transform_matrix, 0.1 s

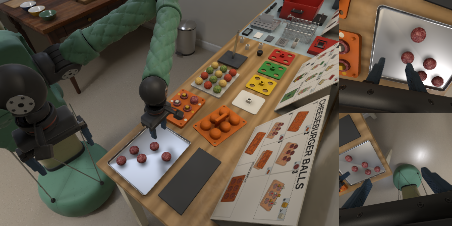R 637 77 1139, 0 0 -100, 0 -100 0, 110. L 601 371 931, 0 1 -100, 20 -98 -1, 46. Base. Camera 1010 108 1579, -52 41 -75, 65 76 -4
right matrix: 1.000 0.000 -0.003 0.637 0.000 -1.000 -0.003 0.077 -0.003 0.003 -1.000 1.139; gripper: 0.110
left matrix: 0.980 0.199 -0.004 0.601 0.199 -0.980 0.006 0.371 -0.003 -0.007 -1.000 0.931; gripper: 0.046
base: 0.000 0.000 0.000

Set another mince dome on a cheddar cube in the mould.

right matrix: 1.000 0.000 -0.003 0.637 0.000 -1.000 -0.002 0.077 -0.003 0.002 -1.000 1.139
left matrix: 0.980 0.198 0.000 0.607 0.198 -0.980 -0.002 0.341 -0.001 0.002 -1.000 0.917
